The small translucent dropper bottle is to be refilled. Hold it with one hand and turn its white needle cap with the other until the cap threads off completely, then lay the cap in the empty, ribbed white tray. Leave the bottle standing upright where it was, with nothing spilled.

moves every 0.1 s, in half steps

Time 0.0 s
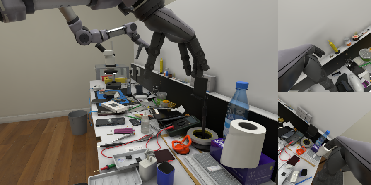C516 R520517346500600500596500529096t515488623i526605624m505606625r484606622l460602603e425484301 L511523549500600500404500471096t515512623i526395624m505394625r484394622l460398603e419487502

hold
hold
Lr501511501l500502501
Lr504542494l505524507
Lr505563467l511553495
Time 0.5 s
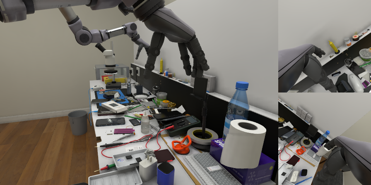C516 R520517346500600500596500529096t515488623i526605624m505606625r484606622l460602603e425484301 L511522549500600500404500471096t515512623i526395624m505394625r487425620l464414609e419487502

Lr503549448l512560467
Lr501521458l507537454
Lr500503480l501509467
Lr500501493l499498485
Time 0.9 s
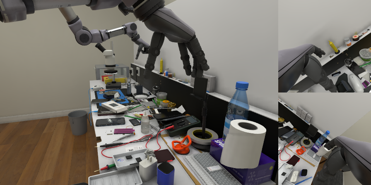C516 R520517346500600500596500529096t515488623i526605624m505606625r484606622l460602603e425484301 L511522549500600500404500471096t515512623i526395624m505394625r489460570l473463564e419487502

Lr500500495l500499494
hold
Rr501490501l500498501
Rr504458494l505476507
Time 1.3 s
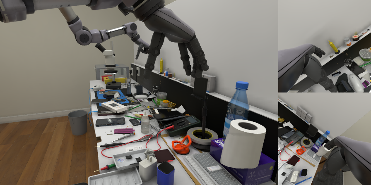C516 R520517346500600500596500529096t515488623i526605624m505606625r485599623l461600604e425484301 L511522549500600500404500471096t515512623i526395624m505394625r489460566l473463560e419487502

Rr505437467l511447495
Rr503450447l512440467
Rr501479458l507463454
Rr500497480l501491467
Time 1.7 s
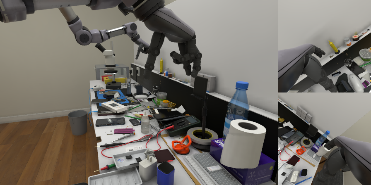C516 R520517346500600500596500529096t515488623i526605624m505606625r489539574l474536576e425484301 L511522549500600500404500471096t515512623i526395624m505394625r489460566l473463560e419487502

Rr500499494l499502485
Rr500500495l500501494
R500492500496494501500t500504501i500497501m500496500 L494494480494502500500t500497501i500503501m500504500
R501478501489484506500t500507501i499493501m500493500r500501498 L486484449486504500500t500493501i499507501m500507500
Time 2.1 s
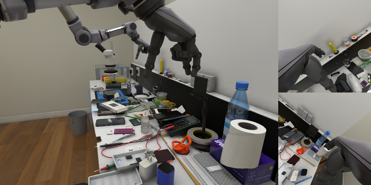C516 R520516346499600498595501532096t515490624i526604625m505604625r489540566l473537560e426484301 L511522547500600498404500472096t515511624i526396625m505396625r489460566l473463560e419487502

R504478510486478508500t500509501i499490501m500490500 L486484418476506499500t500490501i499510501m500510500
R511490525490474510500t500510500i499490500m500490500 L495492401470508499500t500489500i499510500m500510500
R517502542493472510500t500510500i499491500m500489500 L505500394467510499500t500495500i500503500m500505500
R521508552496470507500t500511500i499490500m500489500 L516508391467510499500t500495500i500504500m500505500
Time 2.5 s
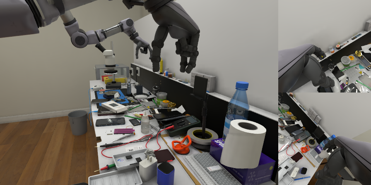C516 R522515350495599490588509547075t515501624i525591626m505592625r489540566l473537560e433490310 L510520529501598481403496477078t515499624i525407626m505406625r489460566l473463560e415491498

R522512562499468507500t500511500i499490500m500489500 L524512391467510499500t500494501i500502500l500500499
R524516567501468507500t500511500i499490500m500489500 L529516393469510497500t500482500i499508500m500508499r500500498l500500498
R525514571503468506500t500505500i500497500m500495500 L534518393469510497500t499500500i500500499m500501500r500499500l500500499
R524514575501470504500t500503500i500496500m500496500 L536518394469510497500t500505499i500499499r500500501l500500501
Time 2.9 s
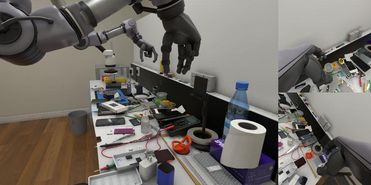C516 R527518365492599489573513567051t515514624i524580626m505579625r489540566l473537560e442498332 L516523503500591458401494486065t515491625i524411625m505411625r489460566l473463559e419494488

R521512578503470503500t500503500m500497500l500500499 L538518394469512497500i500498500r500500501l500500501
R521512581506468503500t501517498i499490499m500491498r500500498l500500498 L540516395472512497500
R521510578506468500500t500501500i500499500m500500499r500501500l500500499 L541514397473510496500t500501500
R521506578506470500500m500502500r500500501l500500501 L540514395472510497500
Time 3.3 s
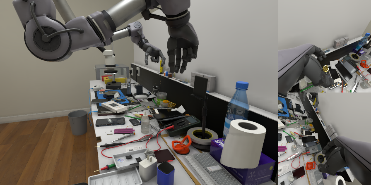C516 R532520382493599491555512582039t516521624i523575626m505575624r489540565l473537559e449499352 L524526480498580440400494495072t515497624i524410626m505410625r489460566l473463560e427494477

R518504578506470500500m500504501r500500501l500500501 L538510400472510497500
R517502579507470499500 L540506398475510497500
R517500579508470497500 L540504395475510497500
R514498579508470497500 L537502393473512496500
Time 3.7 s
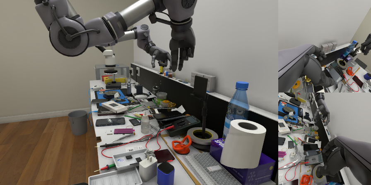C516 R535521398496600494536507593047t515516624i523577626m505577625r489540566l473537560e455496366 L532527458494567426400495504072t515497624i524410626m505410625r489460566l473463560e434492468

R513494578508470497500 L536500394473512496500
R510492575507470496500 L534496398475510497500
R508492565507474496500 L530492408476508499500
R507494558507478496500 L524492422480508497500
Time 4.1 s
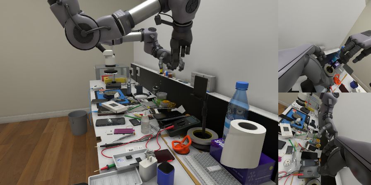C516 R537519413499600499517502599047t515516624i523577626m505577625r489540566l473537560e460492377 L539526438489553416401499512072t515497624i524410626m505410625r489460566l473463560e442487461

R504496538506484497500 L514496449487506499500
R501498518 L504498479
hold
R499500499
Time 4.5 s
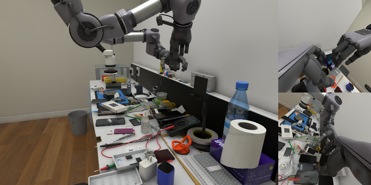C516 R537519417500600500512500599047t515516624i523577626m505577625r489540566l473537560e462490380 L540525433488550414401500514072t515497624i524410626m505410625r489460566l473463560e445485459

L501500501
B495501500
B483503500
B466506500
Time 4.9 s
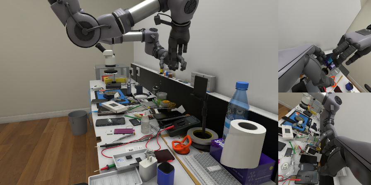C516 R534518416500600500512500599047t515516624i523577626m505577625r489540566l473537560e459490380 L537525433488550414401500514072t515497624i524410626m505410625r489460566l473463560e443485459

B454508500
B447509500
B449509500
B459507500
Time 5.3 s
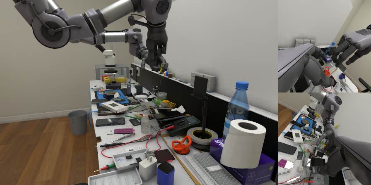C516 R512519414500600500512500599047t515516624i523577626m505577625r489540566l473537560e439490377 L515525430488550414401500514072t515497624i524410626m505410625r489460566l473463560e423485456

B474505500
hold
hold
hold
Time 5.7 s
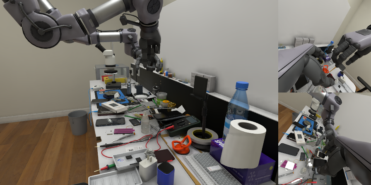C516 R508519413500600500512500599047t515516624i523577626m505577625r489540566l473537560e432490376 L511525430488550414401500514072t515497624i524410626m505410625r489460566l473463560e416485455

hold
hold
hold
hold
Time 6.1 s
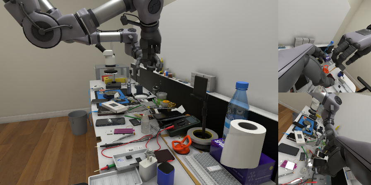C516 R509519413500600500512500599047t515516624i523577626m505577625r489540566l473537560e433490376 L511525429488550414401500514072t515497624i524410626m505410625r489460566l473463560e416485455

R500506500 L500506500
R500516500e500516500 L500516500e500516500
R500528500e500532500 L500528500e499532499
R500540500e500544500 L499542499e499544499
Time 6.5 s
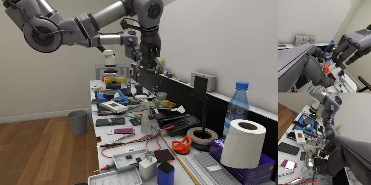C516 R508523413500600500512500599047t515516624i523577626m505577625r489540566l473537560e432493376 L511529430488550414401500514072t515497624i524410626m505410625r489460566l473463560e416488455

R500550500e499546499 L499550499e501542501
R500556500e497546497 L500554500e503542503
R500550500e499544499 L501550501e503542503
R500544500e500544500 L501546501e501544501
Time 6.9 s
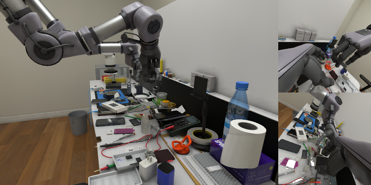C516 R508534413500600500512500599047t515516624i523577626m505577625r489540566l473537560e432503376 L511540429488550414401500514072t515497624i524410626m505410625r489460566l473463560e417497456

R500540500e500544500 L500542500e500544500
R500544500e500544500 L500544500e499544499
R499544501e500544500 L499544499e500544500
R500542500e500542500 L500542500e500542500
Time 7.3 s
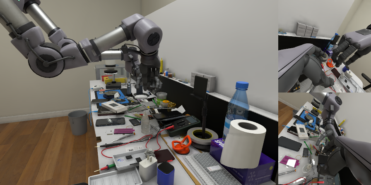C516 R508542413500600500512500599047t515516624i523577626m505577625r489540566l473537560e432512376 L511549429488550414401500514072t515497624i524410626m505410625r489460566l473463560e417506456

R500542500e500542500 L500542500e500542500
R500542500e500542500 L500540500e500542500
R500542500e500542500 L500540500e500542500
R500540500e500542500 L500540500e500542500
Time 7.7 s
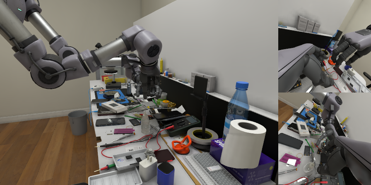C516 R508550413500600500512500599047t515516624i523577626m505577625r489540566l473537560e432520376 L511557429488550414401500514072t515497624i524410626m505410625r489460566l473463560e416515456

R500538500e500542500 L500540500e500542500
R500536500e501542501 L500536500e499542499
R500526500e503538503 L500526500e497542497
R500514500e503524503 L500514500e497528497
